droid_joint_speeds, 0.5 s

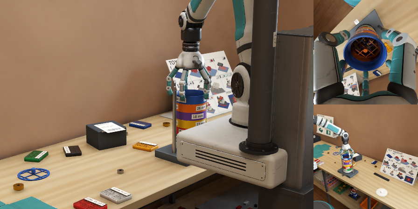R joints 30 14 112 0 54 -29, 473 -236 232, 0 0 -100, 100 -2 0, 123, tips 0 -70 147, 66 -21 147, 41 56 147, -41 56 147, -66 -21 147. Torso joints 653. Base. Camera -637 1180 646, 65 -72 -25, -74 -67 0

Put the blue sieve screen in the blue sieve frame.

[0.00, -0.09, -0.07, 0.00, 0.16, 0.00, 0.22, 0.000, 0.000, 0.000, 0.000, 0.000, 0.000, 0.000, 0.000, 0.000, 0.000, 0.000, 0.000, 0.000, 0.000, 0.000, 0.000, 0.000, 0.000, 0.000]
